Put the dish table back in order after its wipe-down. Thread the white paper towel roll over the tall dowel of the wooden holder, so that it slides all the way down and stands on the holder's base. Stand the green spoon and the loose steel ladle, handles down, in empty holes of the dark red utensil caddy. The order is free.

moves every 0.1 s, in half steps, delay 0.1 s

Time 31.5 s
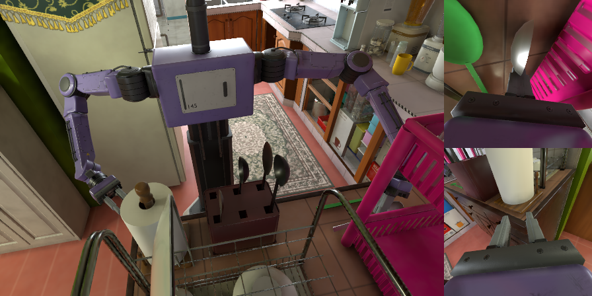C542 R403680375576524440438500422034e349610469 L618688365466580451515453413002e610603460

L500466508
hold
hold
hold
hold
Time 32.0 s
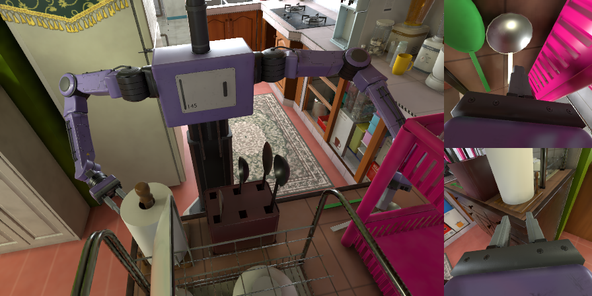C542 R403680375576524440438500422034e349610469 L618683367466580451515453413000e611602465

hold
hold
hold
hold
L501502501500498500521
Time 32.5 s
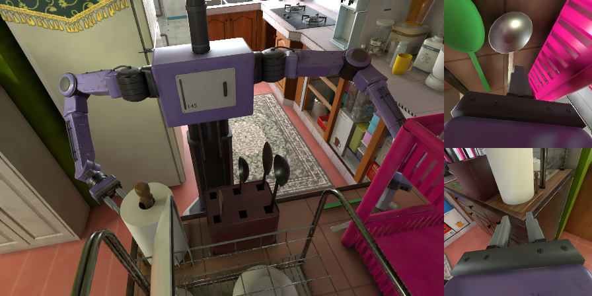C542 R403680375576524440438500422034e349610469 L618683367466580451515453413000e611602465

L502510507500494500500
L502522513500488500500
L500530511500484500500
L499532507500486500500
L496530499500490500500
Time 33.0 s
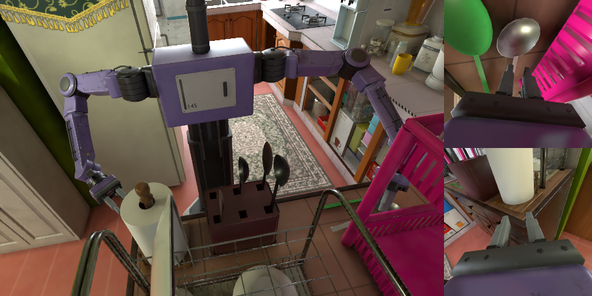C542 R403680375576524440438500422034e349610469 L618686368469580449521453414021e611602466

L493528490
L491526486
L491524486
hold
L498508496
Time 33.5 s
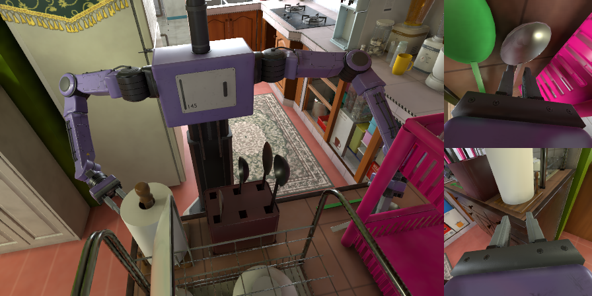C542 R403680375576524440438500422034e349610469 L616692366470580448523453415021e610603463

hold
hold
hold
L500500500500500500493
hold
hold
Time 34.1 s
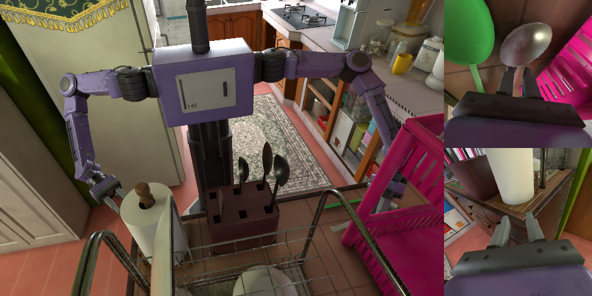C542 R403680375576524440438500422034e349610469 L616693366471580448523453415019e610603462

L500500500500500500495
hold
L500500500500500500497
hold
L499504501500500500497
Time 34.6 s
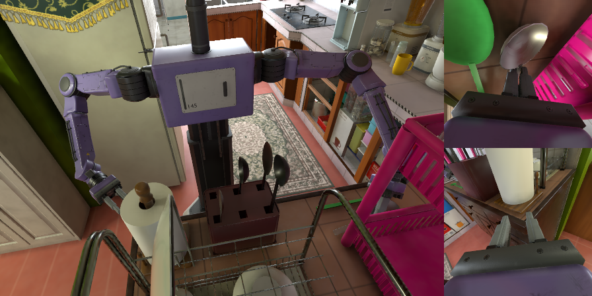C542 R403680375576524440438500422034e349610469 L616692366471580447523453415008e610603462

L499504501
hold
L500508503503500500497
hold
L500512506504500501500
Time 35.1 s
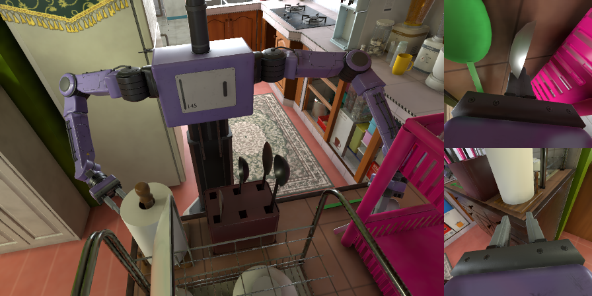C542 R403680375576524440438500422034e349610469 L616691365471579446523451416002e610603462

hold
hold
L500500508504500501504
L500488511
L500474511
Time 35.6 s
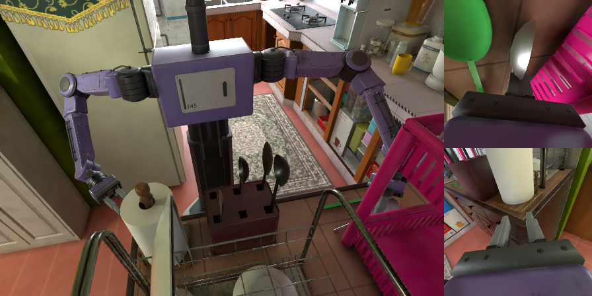C542 R403680375576524440438500422034e349610469 L616691366471580447523452416001e610603463

L500464508
L497462509
L497466509
L500476506
hold
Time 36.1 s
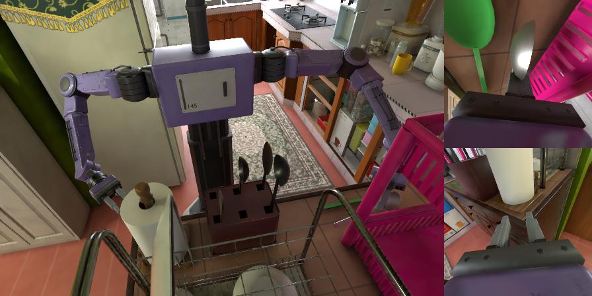C542 R403680375576524440438500422034e349610469 L616684368471580448523453415001e610602468

hold
hold
hold
L486478506501508496500
L472454515503516491500
L454426522505524486500
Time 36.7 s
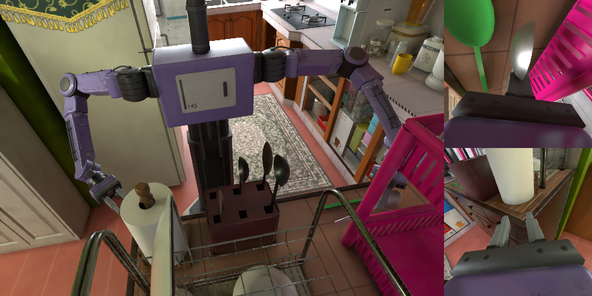C542 R403680375576524440438500422034e349610469 L615682369470581449521453414001e610602471

L440410531507530481500
L430398533508534477500
L424394536508536477500
L420394534508536477500
L416396533509536479500
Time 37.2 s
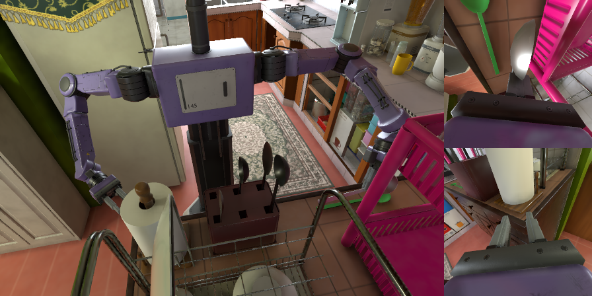C542 R403680375576524440438500422034e349610469 L602662375472587459494456410001e609603481

L412398532508538477500
L407400531508538477500
L400404526505538477500
L396410522502538477500
L390414514498540479500
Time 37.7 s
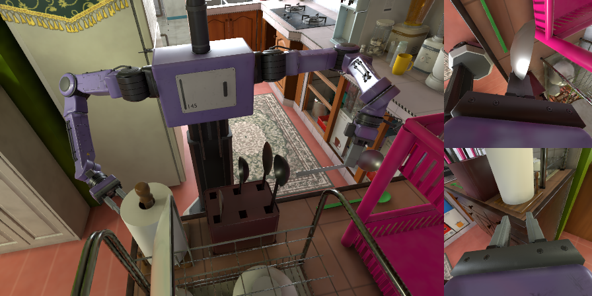C542 R403680375576524440438500422034e349610469 L582640381478593470464464414001e609601479

L387420508495540479500
L383424504492540479500
L378430500490540479500
L377432499488540478500
L376436500487540479500e489448404
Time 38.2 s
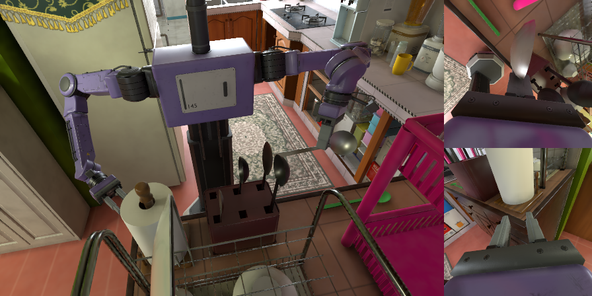C542 R403680375576524440438500422034e349610469 L561625383485594471438468428001e610595468

L376436503488540480500
L374438507487540482500
L376440509487538482500
L373442512487538482500
L373444514487538482500e437424404
